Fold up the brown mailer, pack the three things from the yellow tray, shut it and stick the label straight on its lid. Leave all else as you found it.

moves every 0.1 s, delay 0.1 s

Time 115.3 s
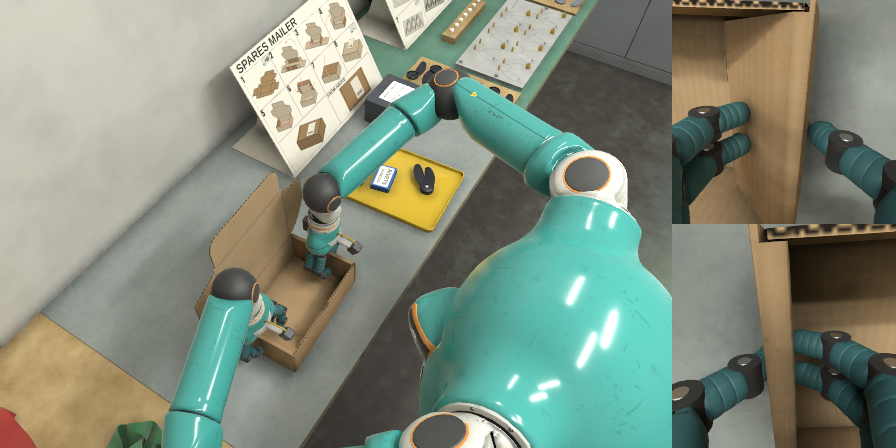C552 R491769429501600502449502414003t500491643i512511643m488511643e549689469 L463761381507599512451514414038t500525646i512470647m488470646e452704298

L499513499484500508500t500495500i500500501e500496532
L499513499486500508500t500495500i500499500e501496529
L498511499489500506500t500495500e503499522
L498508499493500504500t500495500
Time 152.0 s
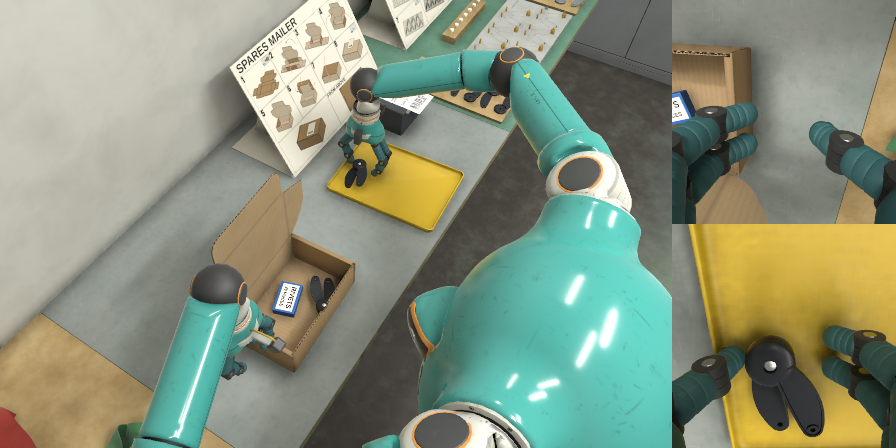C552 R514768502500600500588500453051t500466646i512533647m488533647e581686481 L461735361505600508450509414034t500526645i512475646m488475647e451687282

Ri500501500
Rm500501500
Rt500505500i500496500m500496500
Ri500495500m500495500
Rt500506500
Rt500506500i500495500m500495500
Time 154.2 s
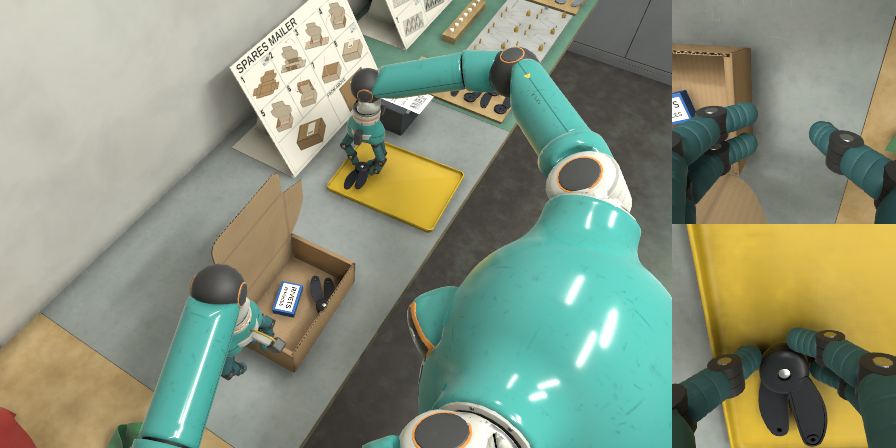C552 R514769502500600500588500453024t500477645i512509646m488525646e581686481 L461735361505600508450509414034t500526645i512475646m488475647e451687282

Rt500503499i500498499m500498500
Rt500510497i500495497m500493498
Rt500515495i500491495m500489497
Rt500514495i500491496m500488497
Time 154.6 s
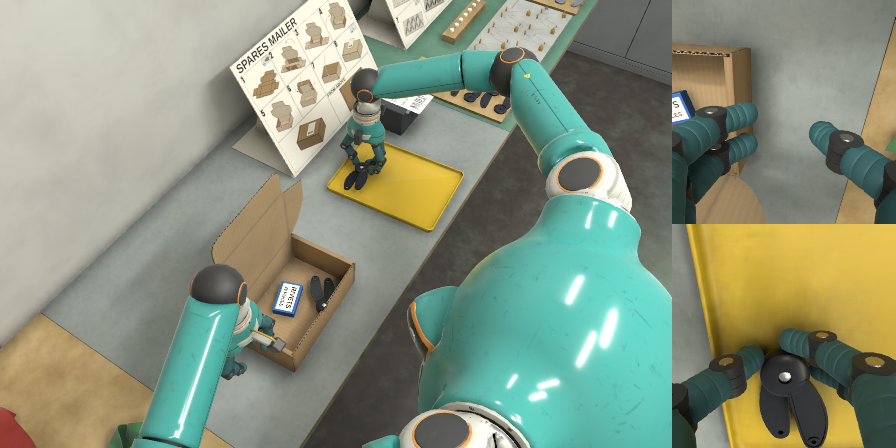C552 R514769502500600500588500453017t500480644i512504645m488524646e581687481 L461735361505600508450509414034t500526645i512475646m488475647e451687282

Rt500507498i500497499m500491498
Rt500501500i500503502m500493499
hold
Rt500503500
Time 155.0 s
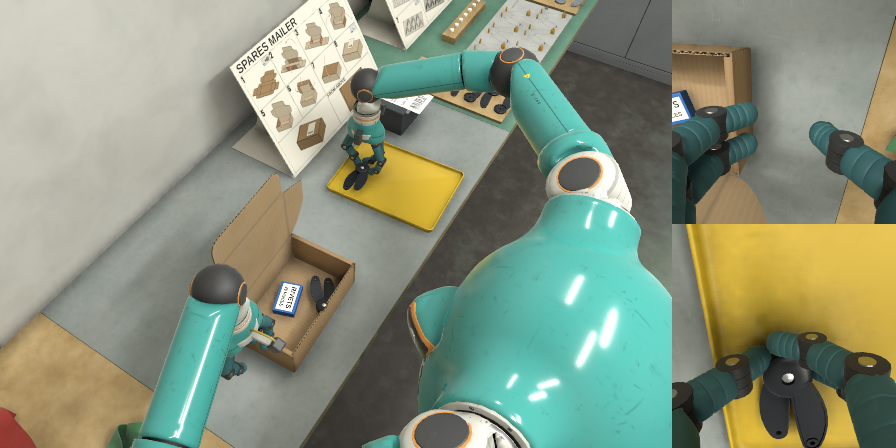C552 R514769502500600500588500453012t500482644i512498643m488524646e581687481 L461735361505600508450509414034t500526645i512475646m488475647e451687282

Rt500506498i500499500m500492498
Rt500508497i500498499m500491498
Rt500506498i500499500m500492499
Rt500507498i500499500m500491498
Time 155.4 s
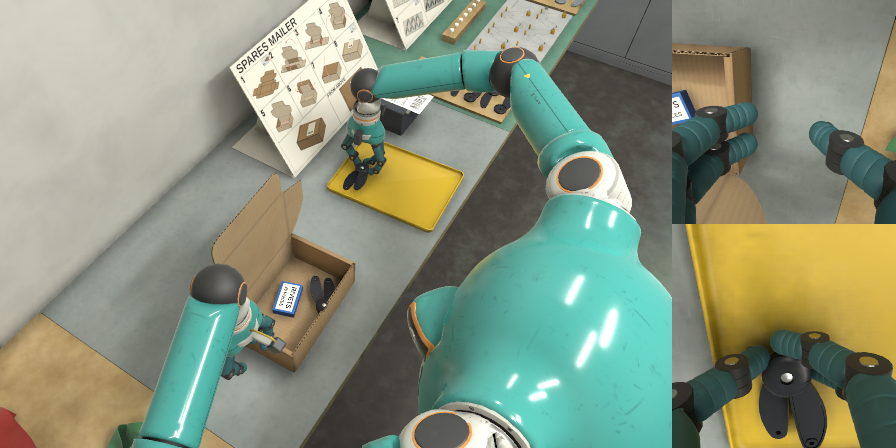C552 R514769502500600500588500453012t500482644i512499644m488523646e581687481 L461735361505600508450509414034t500526645i512475646m488475647e451687282

Rt500508497i500498499m500489497
Rt500510496i500497498m500488496
Rt500511496i500496498m500487496
R500499500t500512495m500486496
R500497500t500510497i500499500m500487497
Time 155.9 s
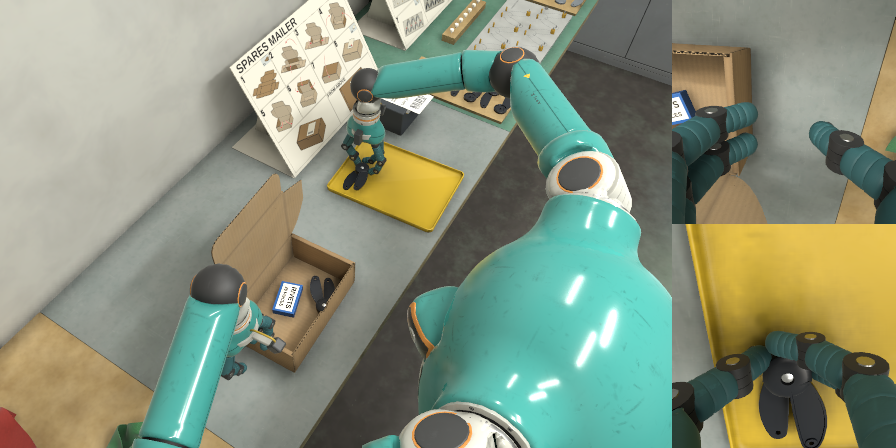C552 R514769502500600500588500453010t500483644i512496642m488523646e581687481 L461735361505600508450509414034t500526645i512475646m488475647e451687282

R500491500t500507498i500501501m500488497e501492501
R500482500t500502499i500505502m500491497
R499464498500501500500t500501499i500505502
R498450492500503500500t500502499m500492498
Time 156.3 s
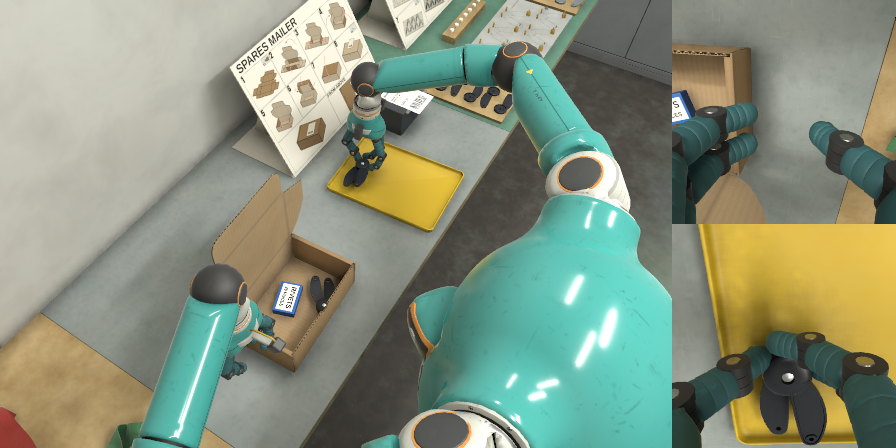C552 R514763501500600500588500453012t500482645i512498643m488524646e582684481 L461735361505600508450509414034t500526645i512475646m488475647e451687282

R493455473500508500500t500506498i500500501m500492498
R489472454500513500500i500499500
R486486443500516500500t500508498i500498499m500491498e492490499
R485491440499518500500t500509497i500497498m500490497e486493498
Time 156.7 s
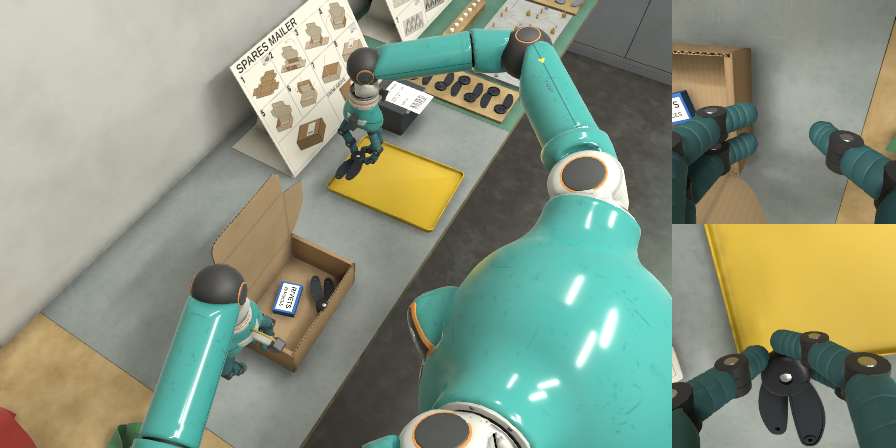C552 R510747488500600501581501441013t500482645i512500644m488523646e584676481 L461735361505600508450509414034t500526645i512475646m488475647e451687282

R485494438499518500500t500510496i500496498m500488496e481497497
R485494438499518500500t500511496i500496498m500486496
R484495439499519500500t500512495i500496498m500485495
R482496439499519500500
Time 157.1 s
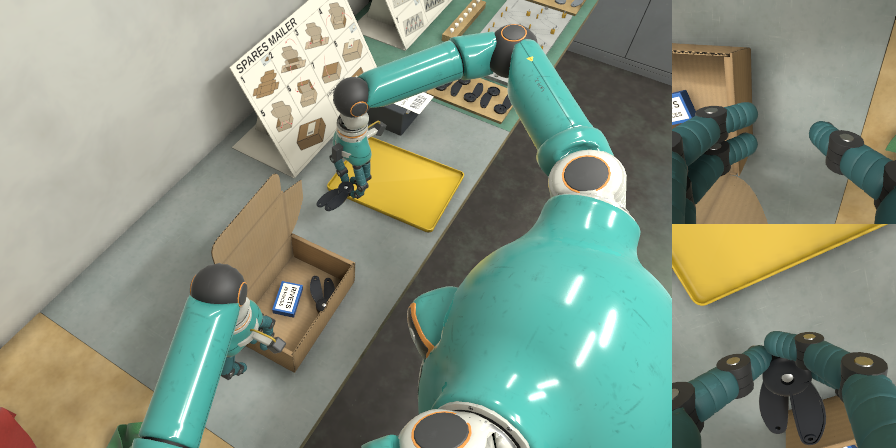C552 R504744461500600501562501422009t500483644i512496642m488523646e577674480 L461735361505600508450509414034t500526645i512475646m488475647e451687282

R479498440500519499500m500484495
R477500442500519499500i500499500e456502483
R475500442499519500500e454502479
R474501442499519501500e454504476
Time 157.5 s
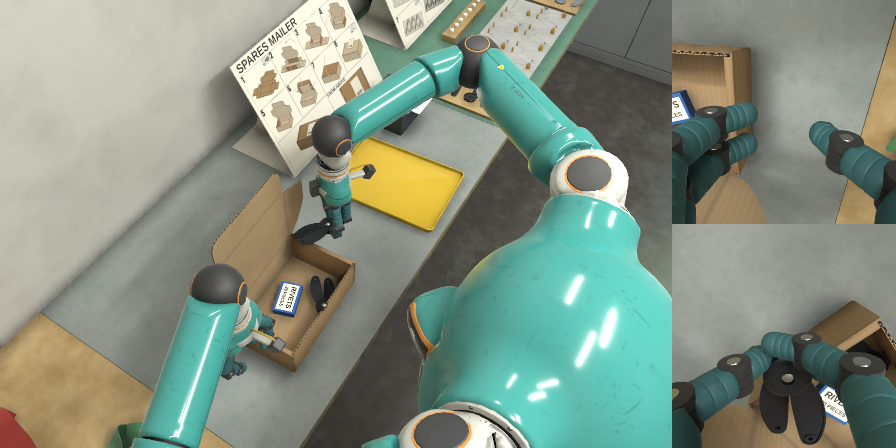C552 R495743435500600501538501408008t500484644i512494642m488523646e560676475 L461735361504600508450509414034t500526645i512475646m488475647e451687282

R474503442499519500500e454506471
R473501443500519500500
R474500443500519500500
R476504445500518500500t500509497i500501500m500485496
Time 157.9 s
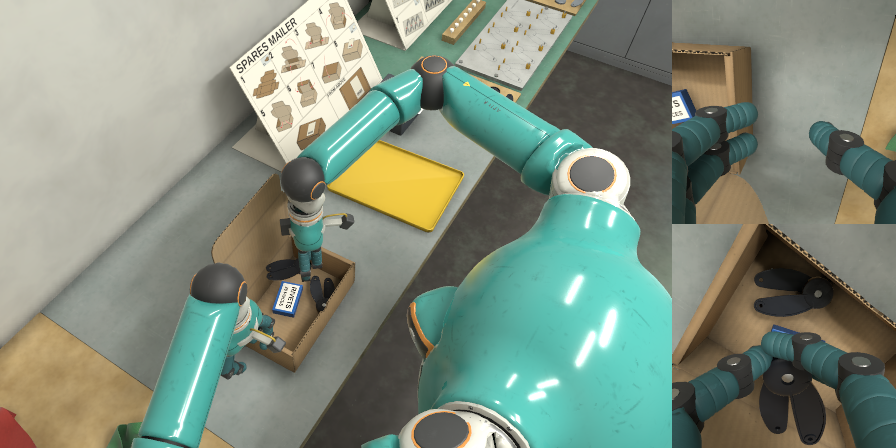C552 R483744410500600501511501401008t500484644i512494642m488523646e540677462 L461735361504600508450509414034t500526645i512475646m488475647e451687282

R481509459500514501500t500511496i500499500m500484495
R489514475499508501500t500506499i500503502m500488497
R496511490499504501500t500508498i500501501m500486496
Rt500503499i500504502m500490498
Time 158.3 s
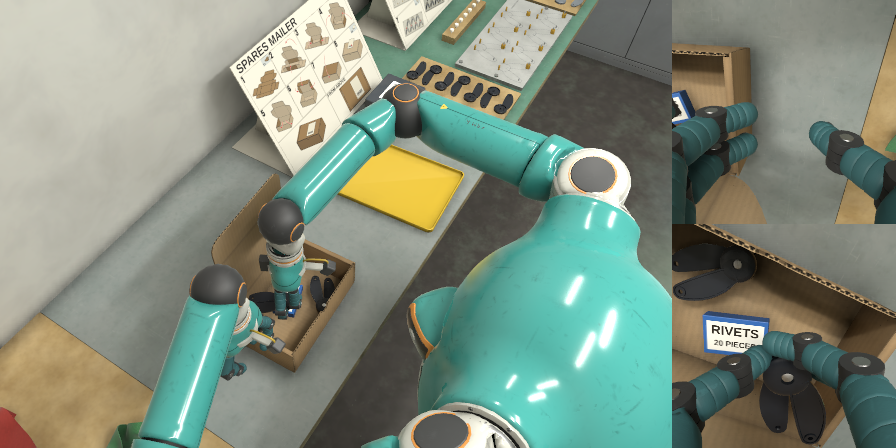C552 R476748395500600500494500400010t500483645i512496643m488523647e527681449 L461735361505600508450509414034t500526645i512475646m488475647e451687282

Rm500491498
Ri500503501
R500501500t500506498i500501500
R501507499497504500500
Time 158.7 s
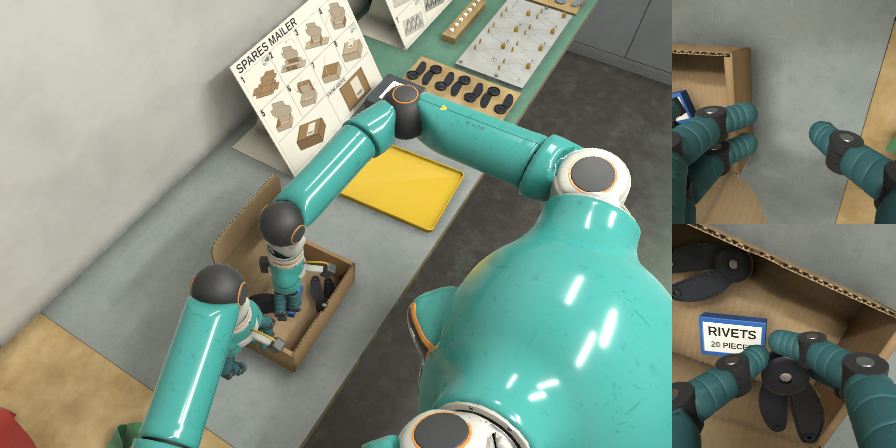C552 R476748395500600500493500400012t500482645i512499644m488523647e527682448 L461735361505600508450509414034t500526645i512475646m488475647e451687282

R503514497494509500500
R503520497493511500500
R503525497495509501500e505515505
R502532498497505501500
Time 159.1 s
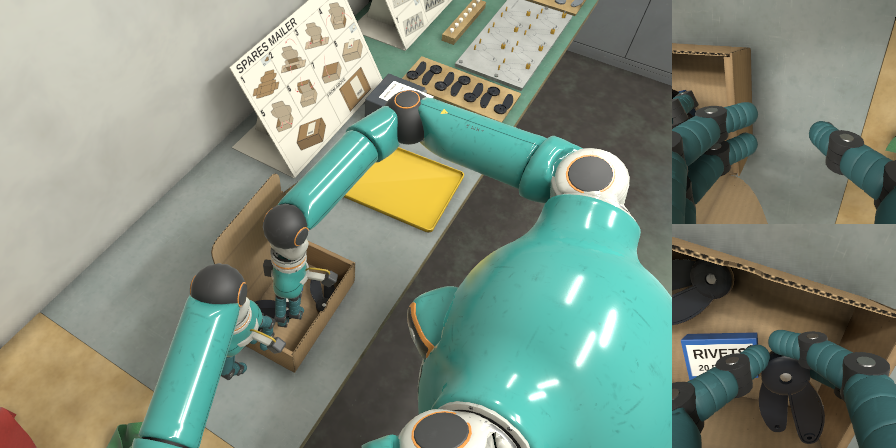C552 R477755394499600493481493402012t500482645i512499644m488523647e529686450 L461735361505600508450509414034t500526645i512475646m488475647e451687282

R501534499
R500527500
R500516500500500500500
R500508500
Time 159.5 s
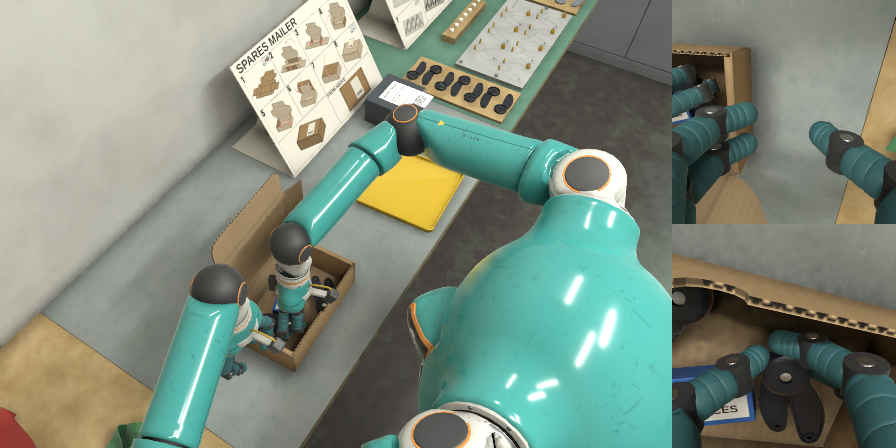C552 R477767393499600491478491403012t500482645i512499644m488523647e530694450 L461735361505600508450509414034t500526645i512475646m488475647e451687282

R500504500
hold
hold
Rt500503499m500495499
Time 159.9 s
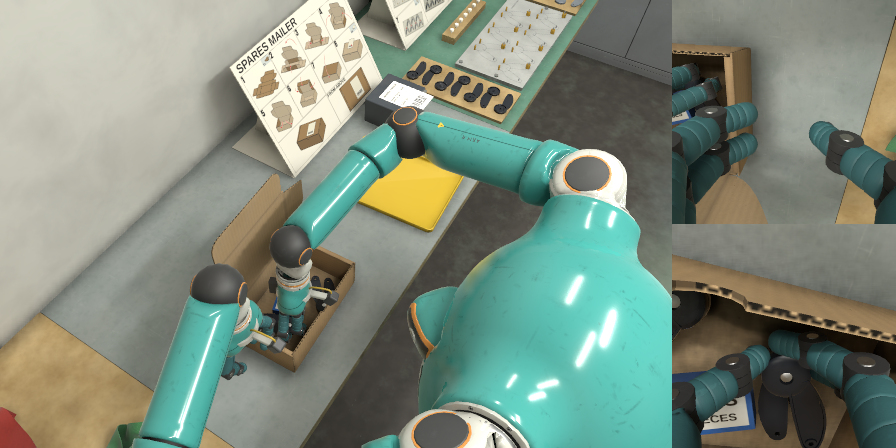C552 R478769393499600491478491403012t500482645i512499644m488523647e530695450 L461735361505600508450509414034t500526645i512475646m488475647e451687282

R500501500t500499500m500499500
Rt500498500i500502500m500501500
Rt500497500i500503500m500502499
Rt500495500i500505500m500503499
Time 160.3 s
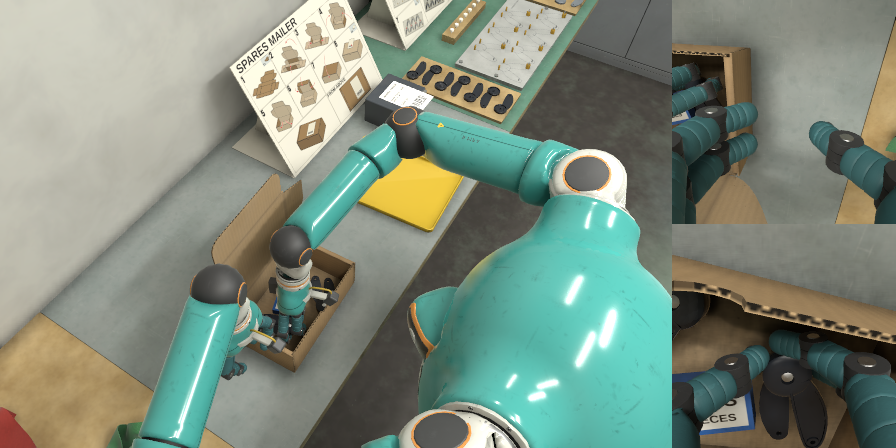C552 R477769393499600491478491403014t500481645i512499644m488525647e530695450 L461735361505600508450509414034t500526645i512475646m488475647e451687282

Rt500490501i500514502m500507500
Rt500486501i500524502m500509500
Rt500485501i500522502m500505500
Rt500487501i500515501m500499500
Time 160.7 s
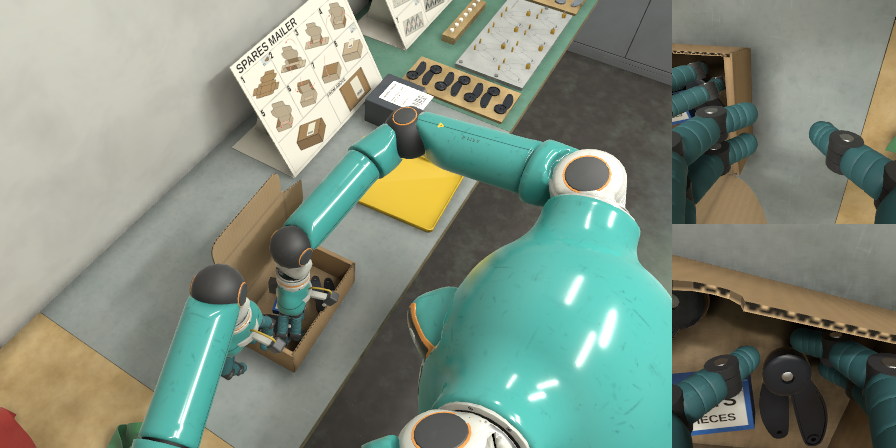C552 R477769393498600491478491403034t500473645i512517646m488532647e530695450 L461735361505600508450509414034t500526645i512475646m488475647e451687282

R500502501t500489501m500496500
R500495501m500496500
R500483501m500497500
R500467501t500502501
